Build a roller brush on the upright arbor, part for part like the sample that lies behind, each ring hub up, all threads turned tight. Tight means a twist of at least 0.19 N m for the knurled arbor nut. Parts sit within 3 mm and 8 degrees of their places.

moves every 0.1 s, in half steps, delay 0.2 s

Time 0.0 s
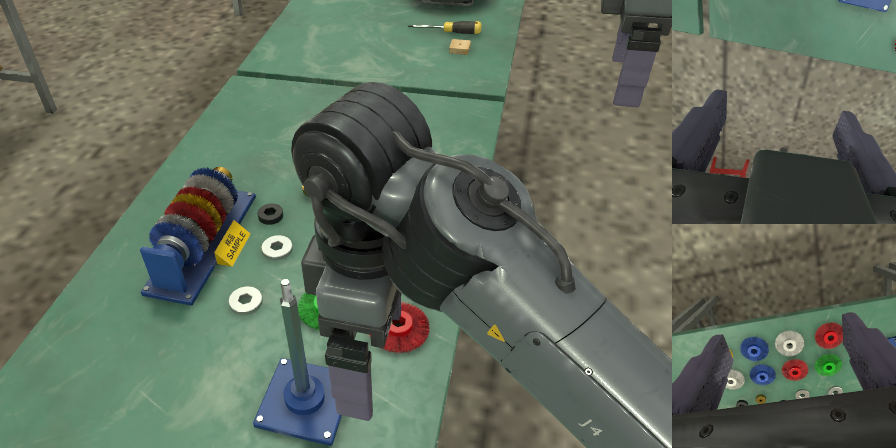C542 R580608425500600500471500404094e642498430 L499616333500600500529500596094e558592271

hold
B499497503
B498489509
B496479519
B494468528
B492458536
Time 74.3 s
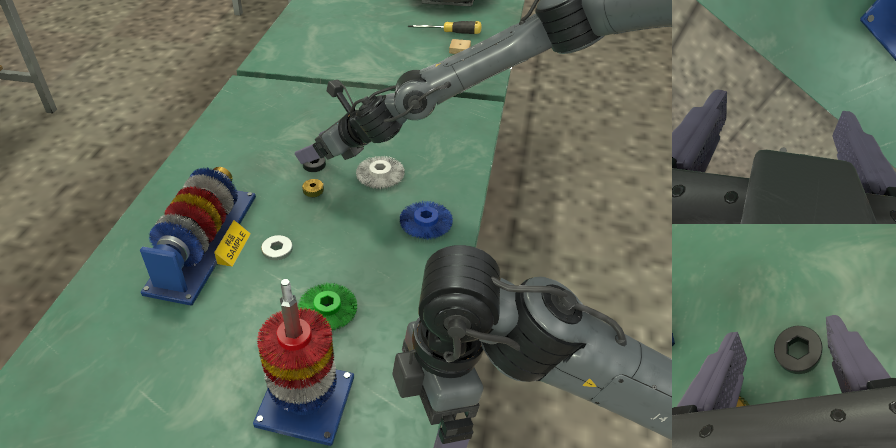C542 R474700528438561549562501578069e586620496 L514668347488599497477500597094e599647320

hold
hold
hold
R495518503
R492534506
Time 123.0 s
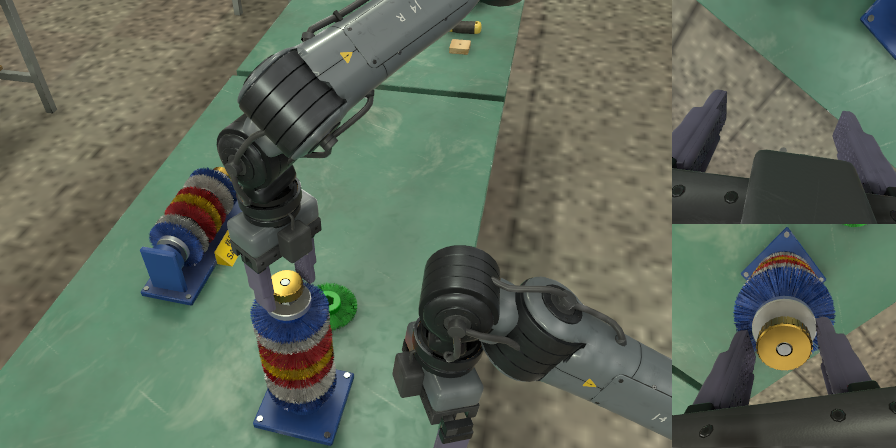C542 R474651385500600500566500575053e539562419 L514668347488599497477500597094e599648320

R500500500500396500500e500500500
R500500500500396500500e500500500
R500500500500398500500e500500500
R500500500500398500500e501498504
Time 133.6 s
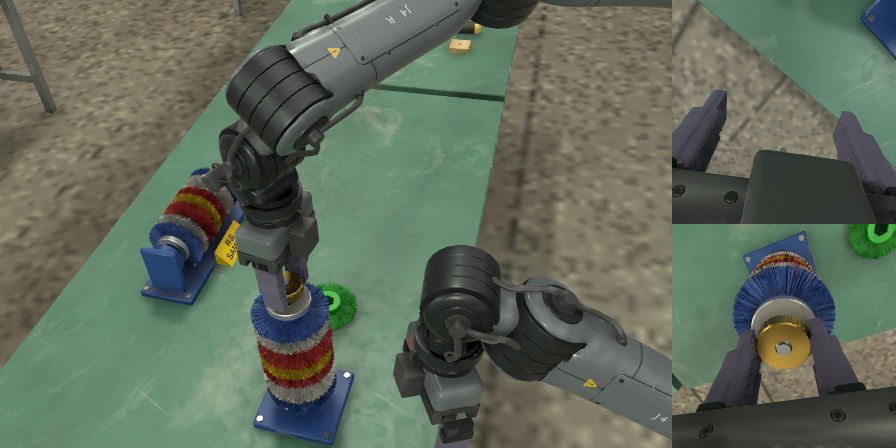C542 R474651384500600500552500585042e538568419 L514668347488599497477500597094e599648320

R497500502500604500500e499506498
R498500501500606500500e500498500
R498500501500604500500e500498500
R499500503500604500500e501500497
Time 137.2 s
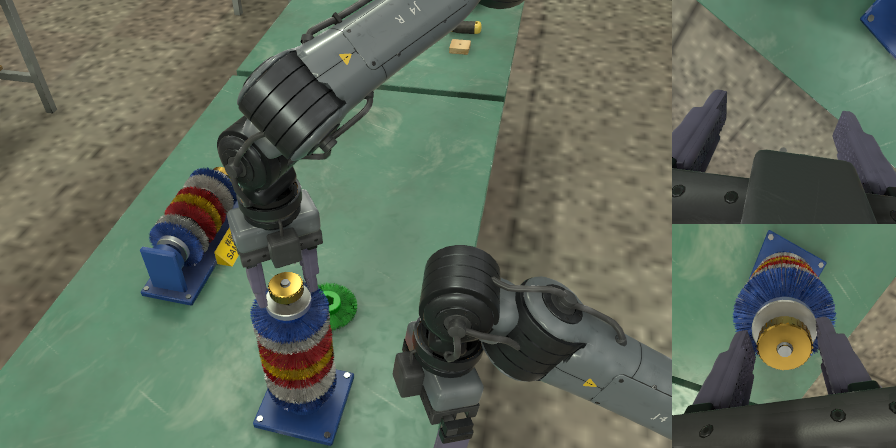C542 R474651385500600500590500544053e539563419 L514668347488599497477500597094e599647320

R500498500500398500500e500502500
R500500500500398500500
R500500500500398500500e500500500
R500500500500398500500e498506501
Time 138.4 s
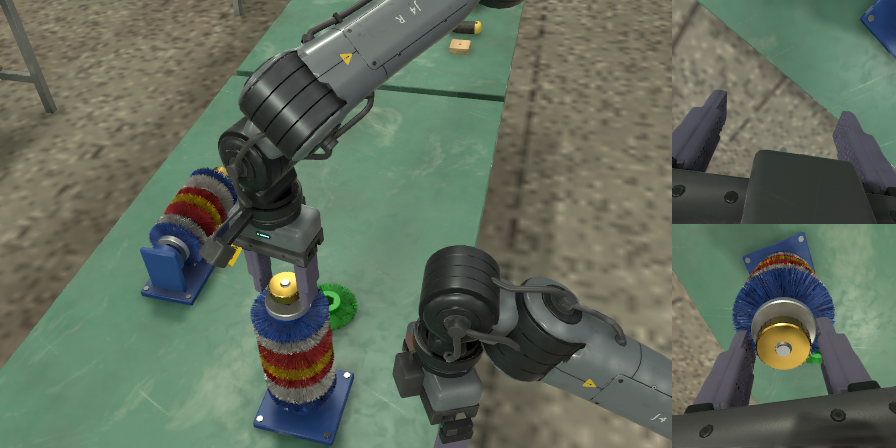C542 R474651385500600500406500535053e539563419 L514668347488599497477500597094e599648320

R500500500500434500500
R500502500500468500500
hold
R500500500500498500500
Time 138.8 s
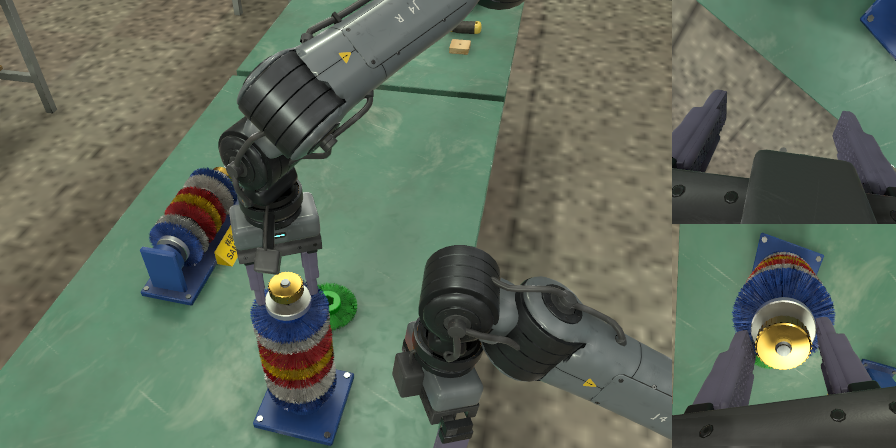C542 R474651385500600500403500477048e539563419 L514668347488599497477500597094e599647320

hold
R500500500500500500490
hold
R500500500500524500500
R500500500500564500500
R500500500500594500500
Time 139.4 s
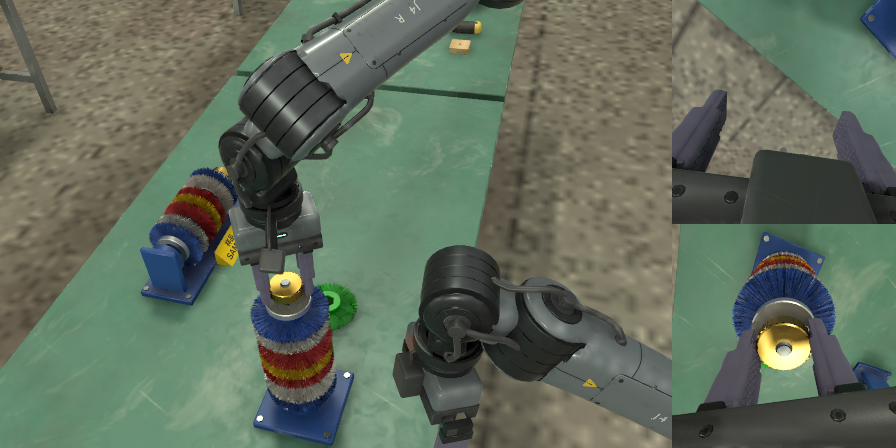C542 R474651385500600500403500475042e539563419 L514668347488599497477500597094e599647320

R500500500500602500500
R500500500500604500500
R500500500500604500500e498510501
R498500501500604500500e500500500
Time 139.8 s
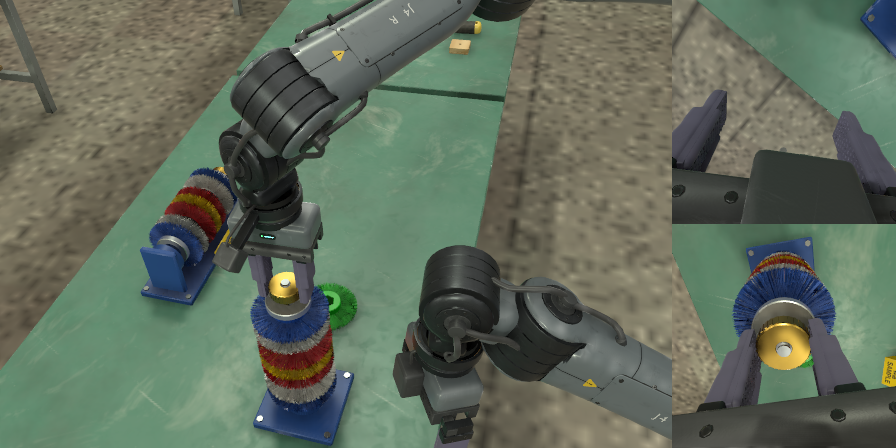C542 R474651385500600500406500535042e538567419 L514668347488599497477500597094e599647320

R498500501500604500500e500500500
R498500501500604500500e499500503
R498500501500602500500e499500503
R498500501500602500500e499500503
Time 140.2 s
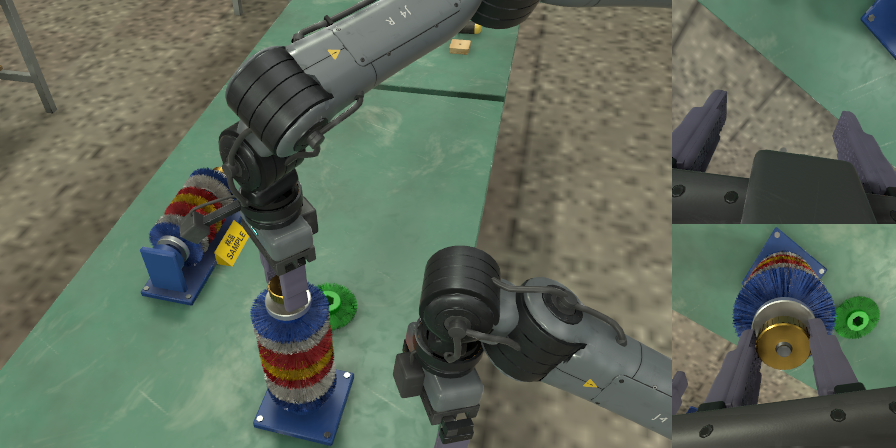C542 R474651385500600500459500591042e538568419 L514668347488599497477500597094e599647320

R498500501500604500500e499500503
R498500501500606500500e499500503
R498500501500604500500e499500503
R498500501500604500500e499500503
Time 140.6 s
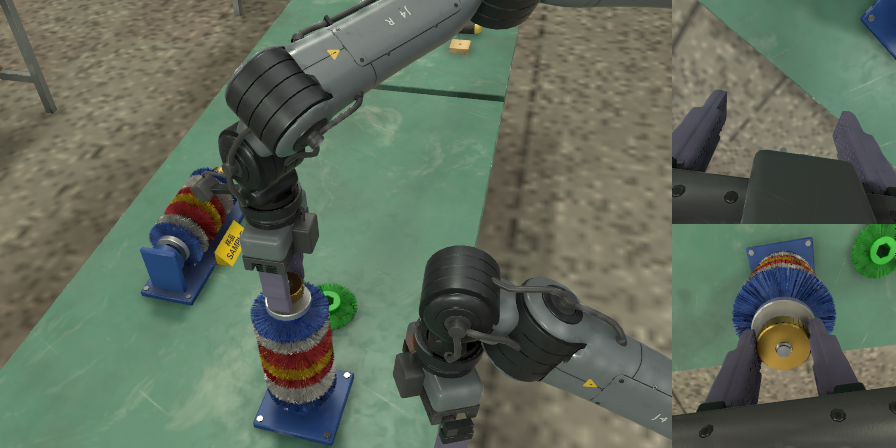C542 R474652384500600500535500594042e538568419 L514668347488599497477500597094e599647320

R498500501500604500500e499502503
R498500501500604500500e500500500
R498500501500604500500e500500500
R498500501500604500500e500500500
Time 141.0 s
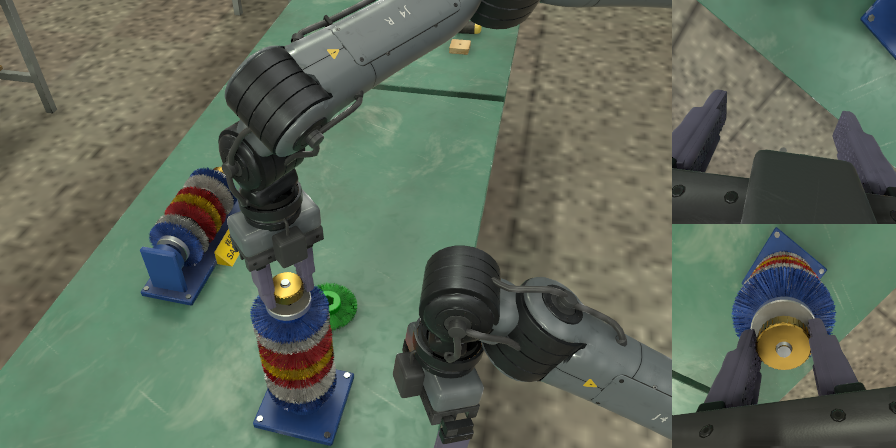C542 R474652384500600500591500542042e538568419 L514669347488599497477500597094e599647320

R498500501500604500500e500502500
R498500501500604500500e500500500
R498500501500604500500e500500500
R498500501500604500500e501500497
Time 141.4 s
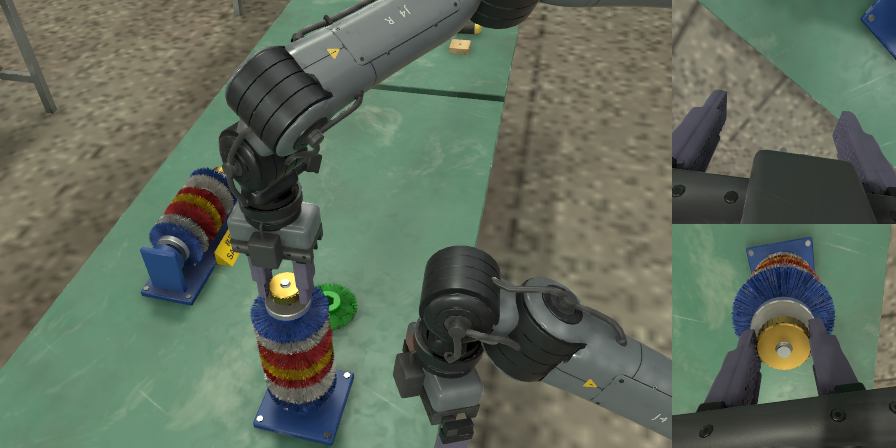C542 R474652384500600500594500465042e538568419 L514669347488599497477500597094e599647320

R498500501500604500500e501500497
R500500500500604500500e501500497
R500500500500604500500
R500500500500580500500
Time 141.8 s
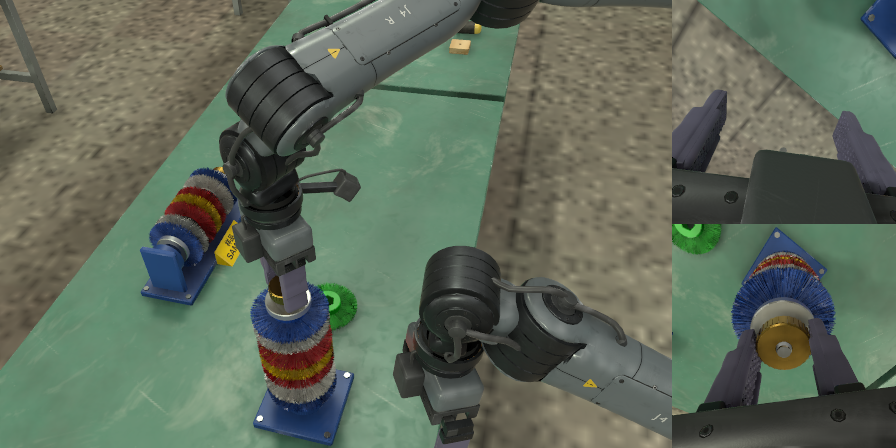C542 R474652384500600500541500409042e538568419 L514669347488599497477500597094e599647320

R500500500500538500500
hold
hold
R500500500500500500511
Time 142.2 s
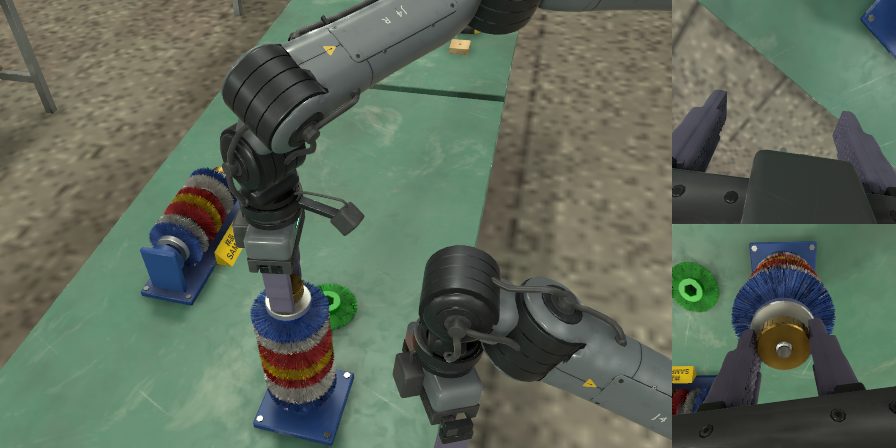C542 R474652384500600500487500401042e538570419 L514668347488599497477500597094e599648320

hold
hold
hold
hold
hold
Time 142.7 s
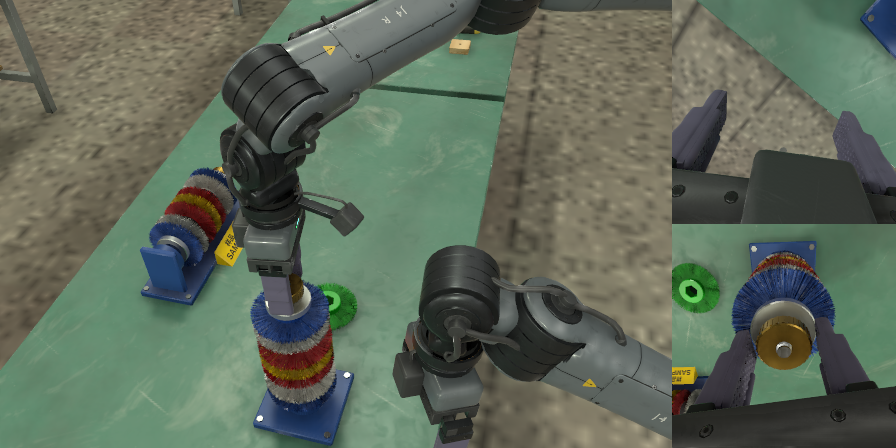C542 R474652385500600500487500401053e538570419 L514668347488599497477500597094e599648320

R500500500500492500500
R500500500500456500500e502488496
R500500500500418500500
R500500500500402500500
R500500500500400500500e504474499
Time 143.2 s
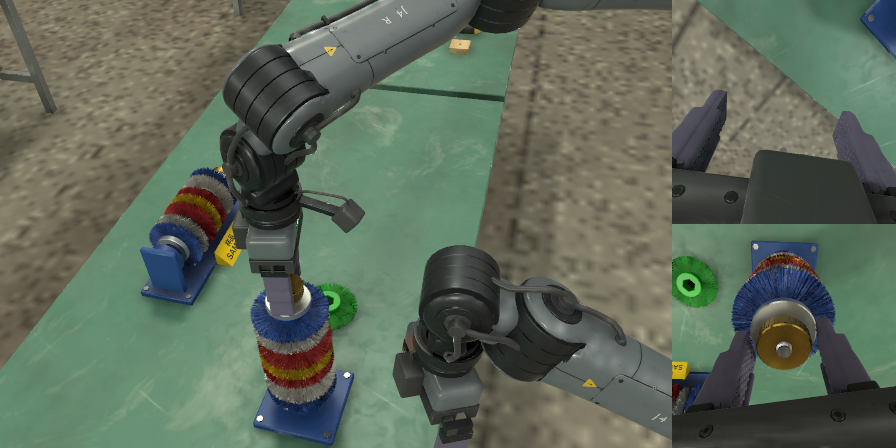C542 R474652385500600500501500400053e538569419 L514668347488599497477500597094e599648320

R500500500500398500500
R500498500500396500500
R500500500500398500500e501498497
R500500500500398500500e499506498
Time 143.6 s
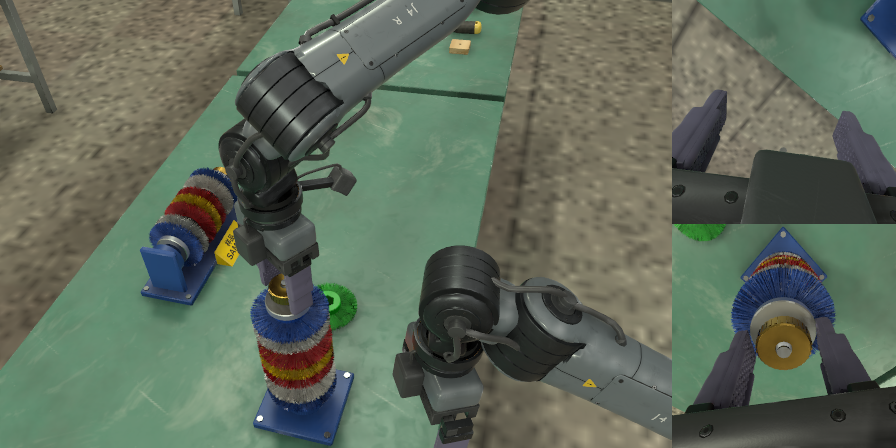C542 R474652385500600500569500428053e539564419 L514669347488599497477500597094e599648320

R500500500500398500500
R500500500500398500500e500500500
R500500500500398500500e499502503
R500500500500398500500e499502503
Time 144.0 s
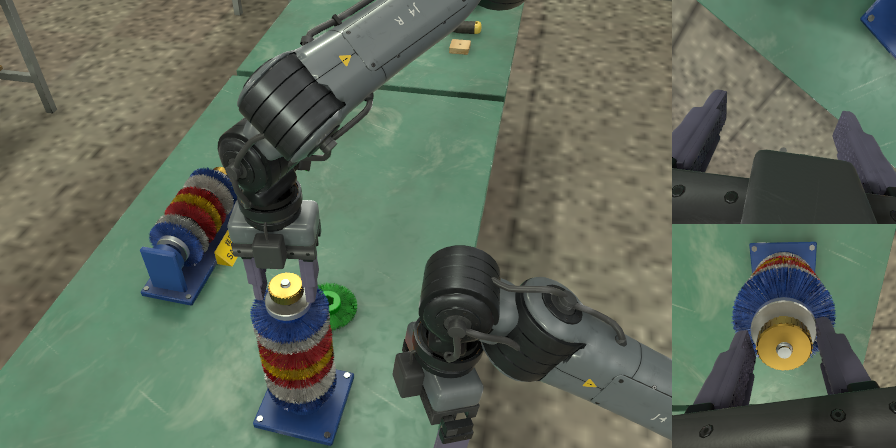C542 R474652385500600500600500497053e539563419 L514668347488599497477500597094e599648320

R498500501500398500500e500502500
R500500500500398500500e500502500
R500500500500396500500e501496502
R500500500500396500500e500500500
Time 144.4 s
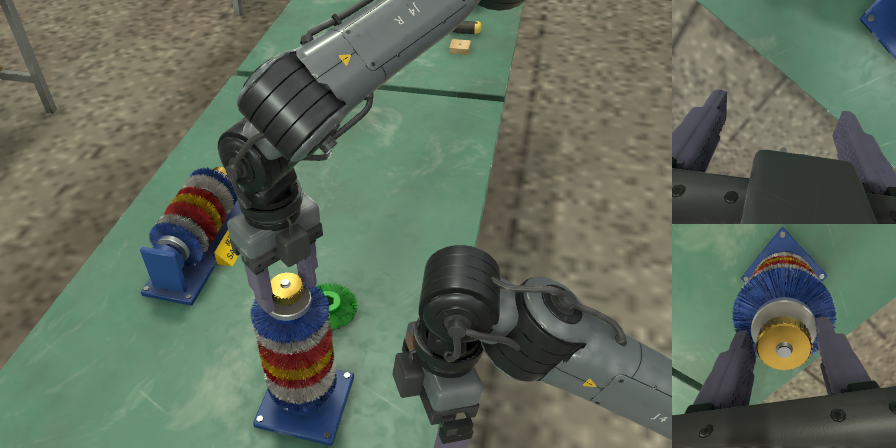C542 R474652385500600500573500568053e539564419 L514668347488599497477500597094e599648320

R500500500500398500500e499502503
R500500500500398500500e499500503
R500500500500398500500e500500500
R499500498500398500500e500502500
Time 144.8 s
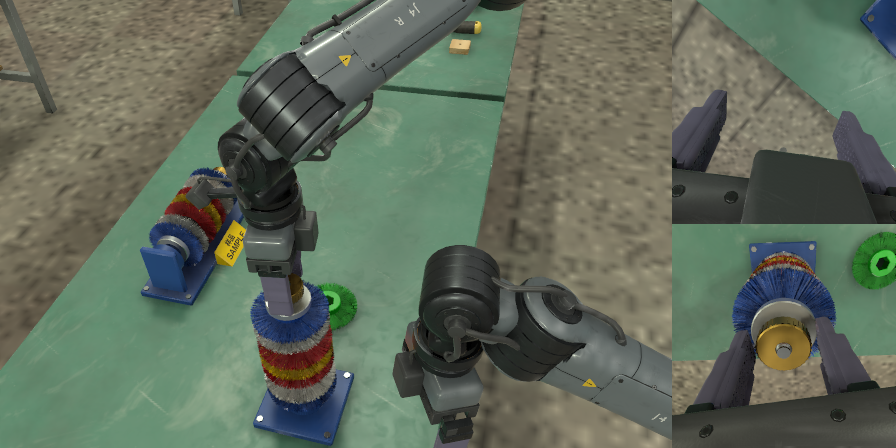C542 R474652385500600500504500600053e539564419 L514668347488599497477500597094e599648320

R500500500500398500500e500502500
R500500500500398500500e500500500
R500500500500398500500e500500500
R500500500500396500500e500498500
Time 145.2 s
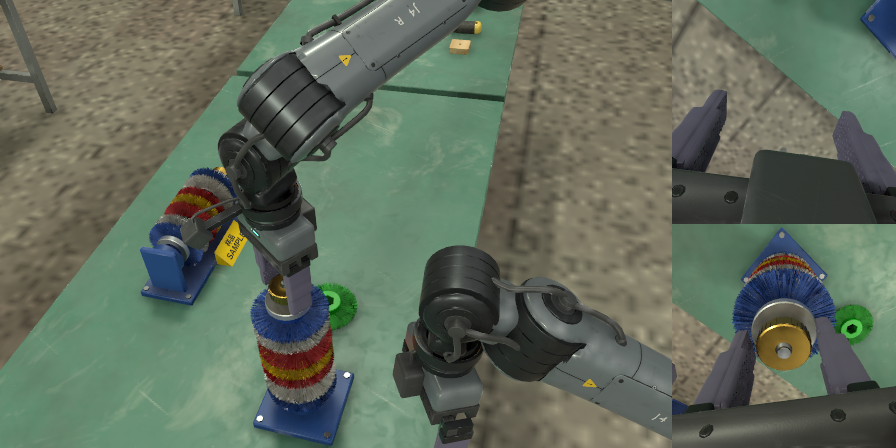C542 R474652384500600500433500574053e539564419 L514668347488599497477500597094e599648320

R500500500500396500500e499500503
R500500500500404500482
R500500500500436500500e501496502
R500500500500468500500
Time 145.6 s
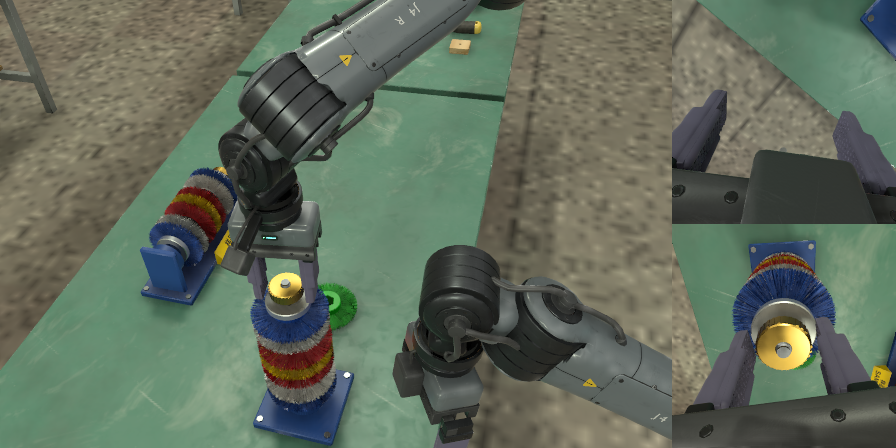C542 R474652384500600500400500506053e539564419 L514668347488599497477500597094e599647320

hold
R500498500500498500500
hold
R500498500500500500490
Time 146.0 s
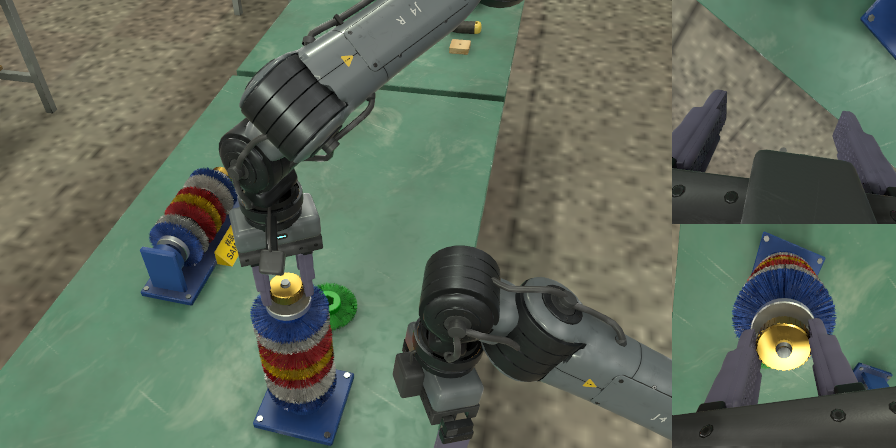C542 R474652385500600500403500475041e539563419 L514668347488599497477500597094e599648320

R500498500500500500490
R500498500500524500490
R500498500500568500500
R500498500500600500500
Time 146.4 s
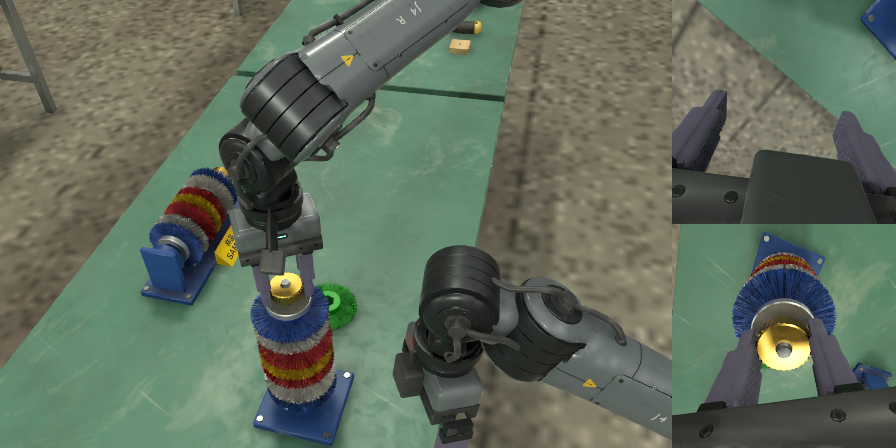C542 R474652385500600500403500474041e539563419 L514668347488599497477500597094e599648320

R500498500500610500500
R500500500500608500500
R498500501500608500500e499508498
R498500501500610500500
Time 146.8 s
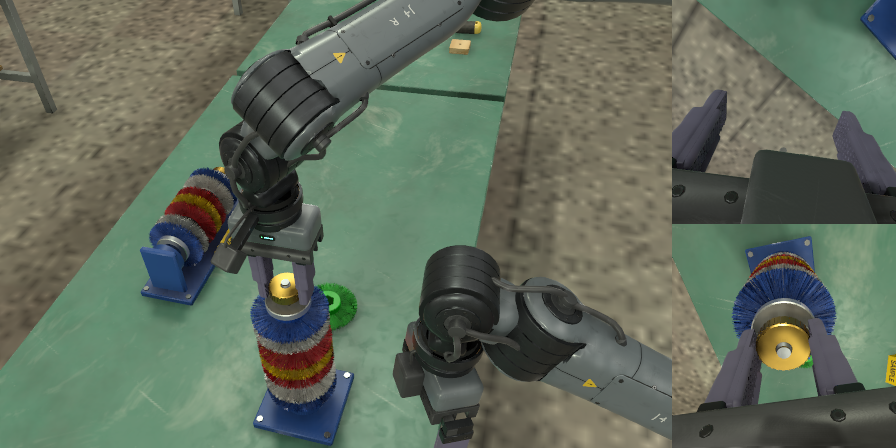C542 R474652385500600500408500538041e538567419 L514668347488599497477500597094e599648320

R498500501500610500500e500500500
R498500501500608500500e501494502
R498500501500608500500
R498500501500610500500e499500503
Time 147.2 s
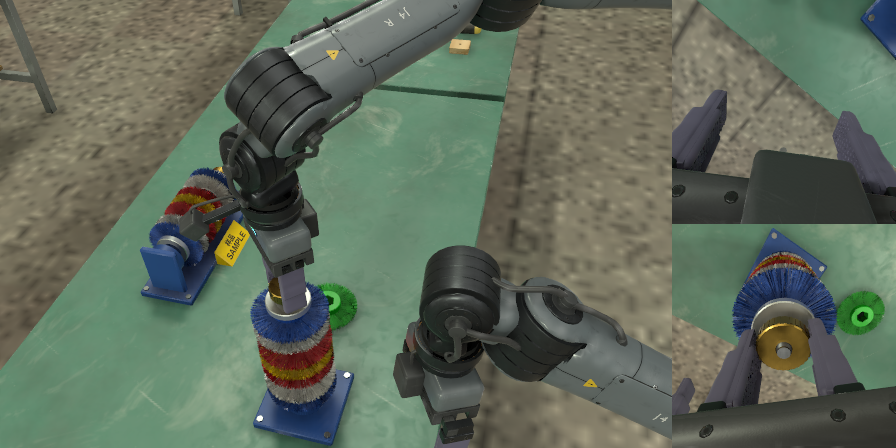C542 R474652384500600500466500594041e538569419 L514669347488599497477500597094e599647320

R498500501500610500500
R498500501500610500500e499498503
R498500501500610500500e501492504
R498500501500608500500
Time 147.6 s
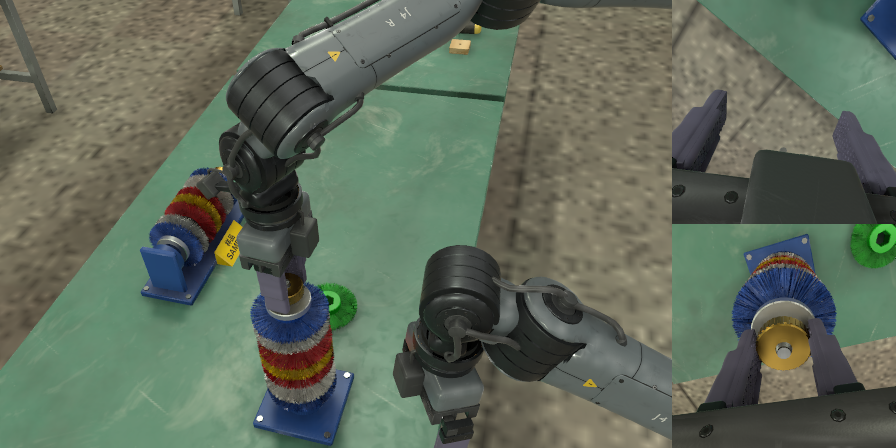C542 R474652384500600500545500589041e538569419 L514668347488599497477500597094e599647320

R498500501500608500500e500500500
R498500501500610500500
R498500501500610500500e500500500
R498500501500610500500e501494502
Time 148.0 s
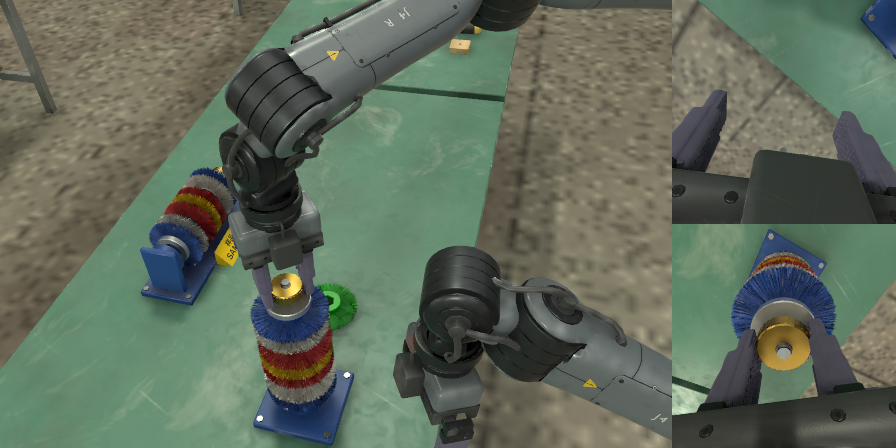C542 R474652384500600500596500527041e538568419 L514668347488599497477500597094e599648320

R498500501500608500500
R498500501500608500500e500502500
R498500501500610500500e500498500
R498500501500606500500e501498497
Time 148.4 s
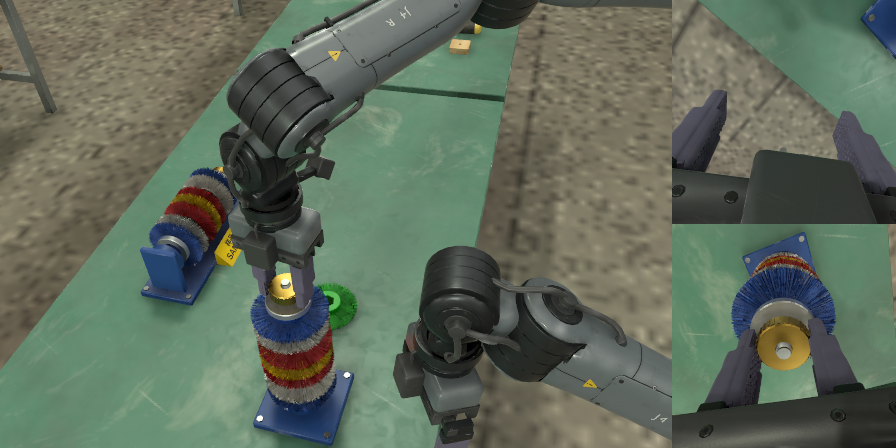C542 R474652384500600500585500448041e538569419 L514669347488599497477500597094e599648320

R500500500500600500500e501498497
R500500500500588500500
R500498500500572500500e501502497
R500500500500550500500
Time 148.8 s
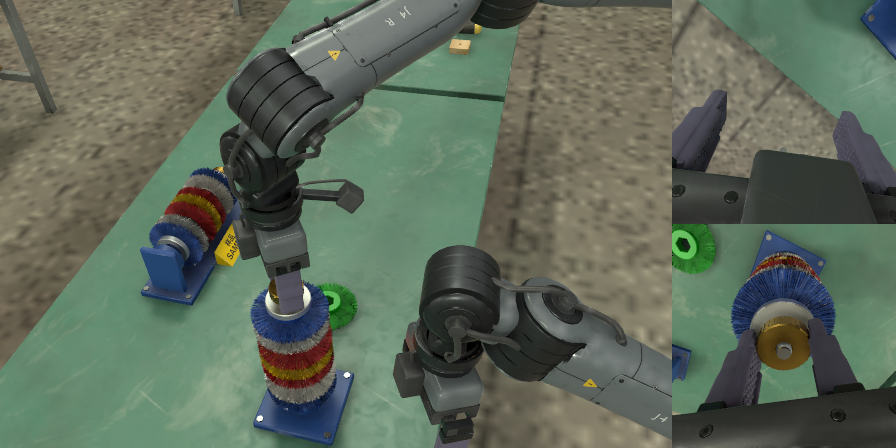C542 R474652384500600500523500403041e538568419 L514668347488599497477500597094e599647320

R500500500500524500487
hold
hold
hold
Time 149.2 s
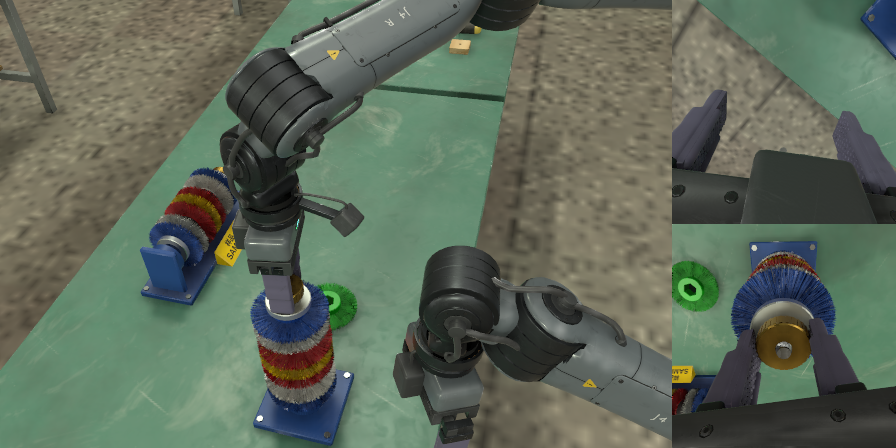C542 R474652384500600500488500401042e538569419 L514668347488599497477500597094e599648320

hold
hold
hold
R500500500500502500520
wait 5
R500484500
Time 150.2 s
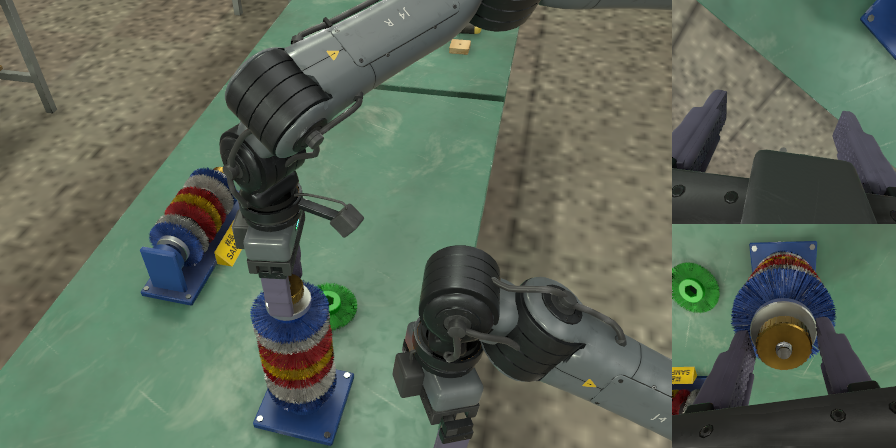C542 R474652384500600500487500401060e538569419 L514668347488599497477500597094e599648320

R500458500
R506436508e506450513
R518422519e511430541
R534424539e514426573
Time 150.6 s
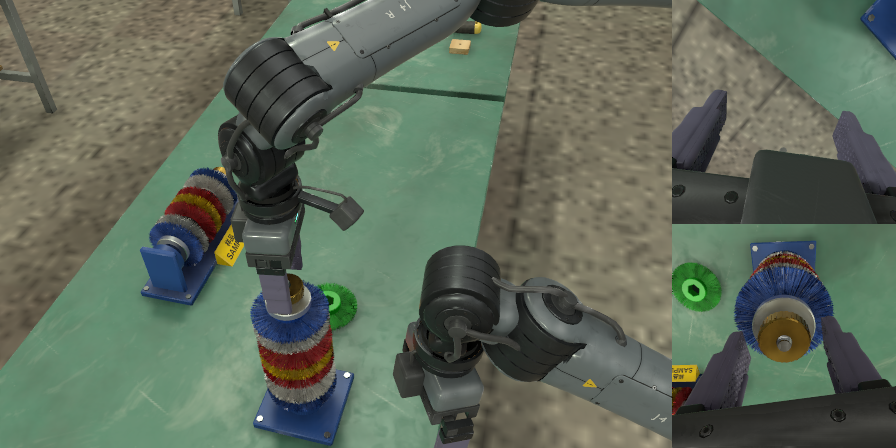C542 R474648385500600500486500401062e539567419 L514668347488599497477500597094e599648320

R550438555e520432596
R559450564e527440603
R562454564e533450597
R554458557e534460581
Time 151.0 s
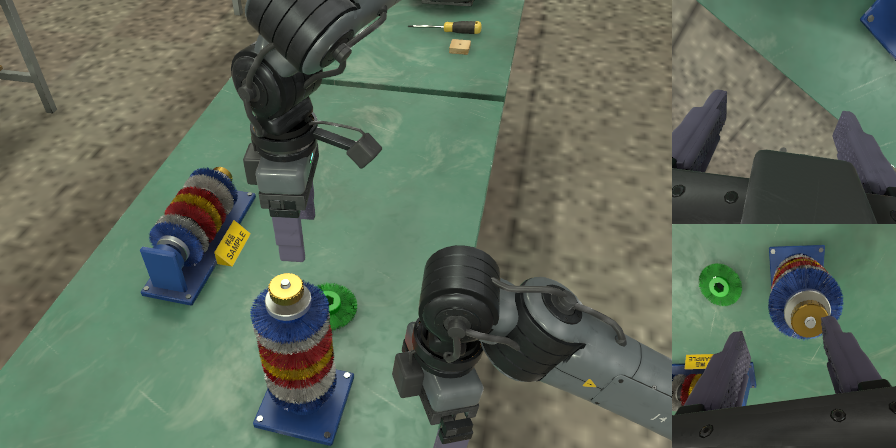C542 R481632392499600500486500401062e542552434 L514668347488599497477500597094e599647320

R545466547e534464559
R532478532e525472536
R515490514e510488515
hold
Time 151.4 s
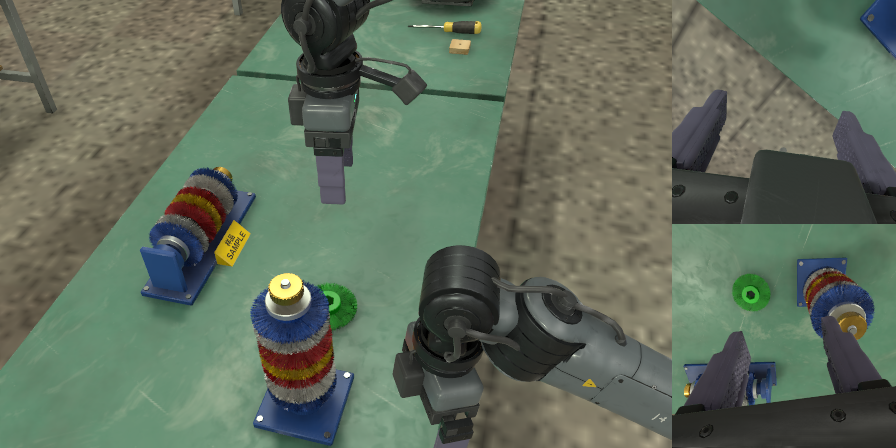C542 R493623405499600500486500401062e549542452 L514668347488599497477500597094e599648320

hold
hold
hold
hold
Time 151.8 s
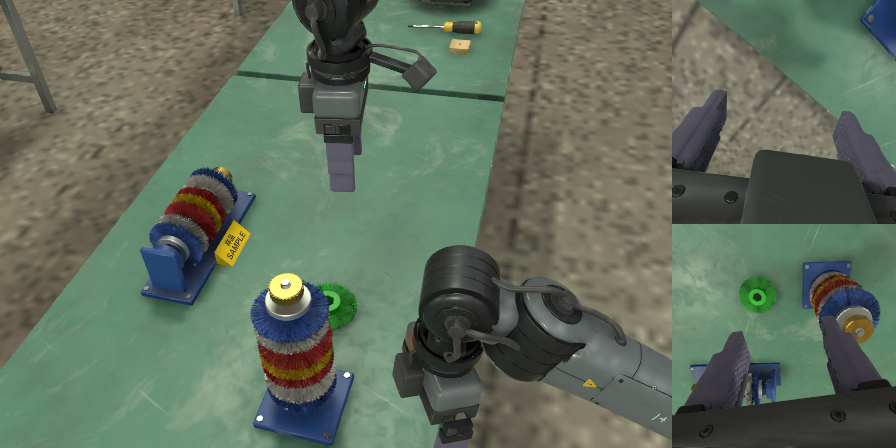C542 R495622407500600500486500401062e551540454 L514668347488599497477500597094e599648320

hold
hold
hold
hold
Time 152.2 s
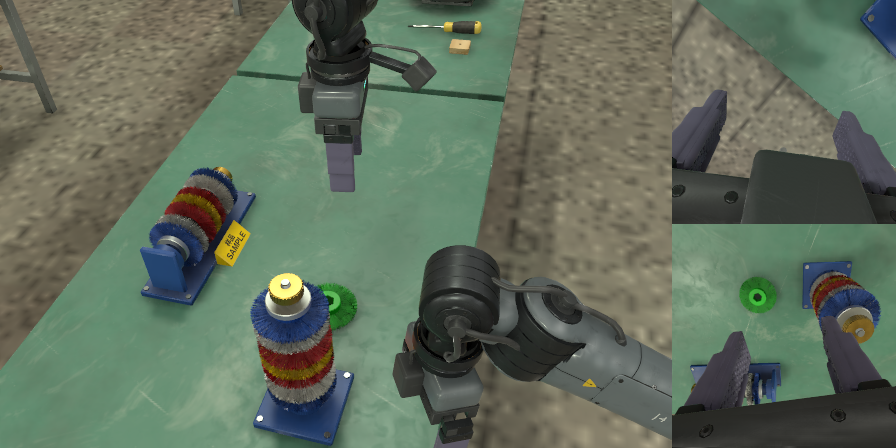C542 R495622407500600500486500401062e550540454 L514668347488599497477500597094e599648320

hold
hold
hold
hold
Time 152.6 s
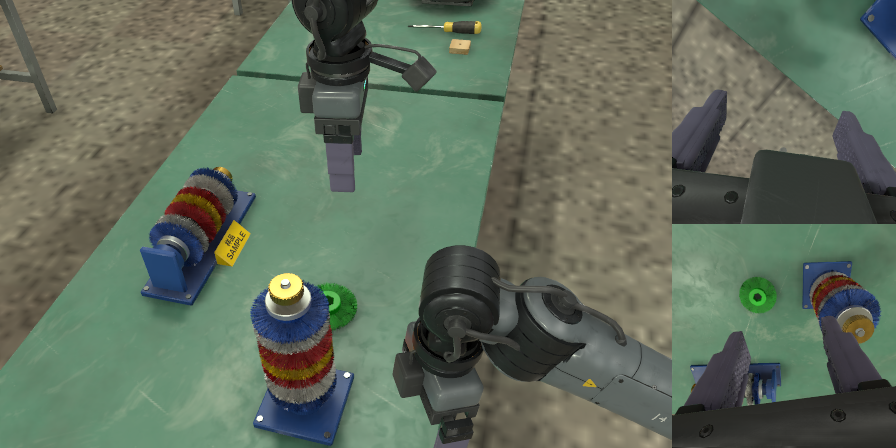C542 R495622407500600500486500401062e550540454 L514668347488599497477500597094e599648320

done
